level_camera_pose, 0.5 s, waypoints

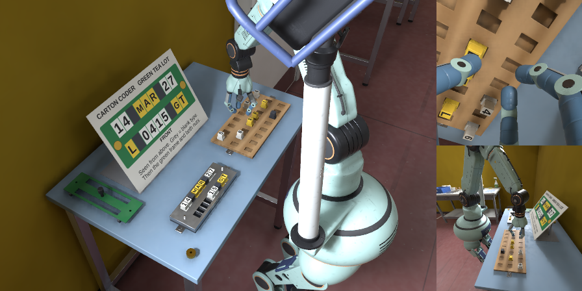R 72 969 1159, 0 100 -2, -86 1 51, 31, tips 0 -39 147, 13 8 147, -14 8 147. Base. Camera 1049, 0 71 71, 100 0 0
R518742540500600498414501551031t500500500i500500500m500500500 B500500500

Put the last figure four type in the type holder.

R525748562501600499415501552031i501500500m500501500
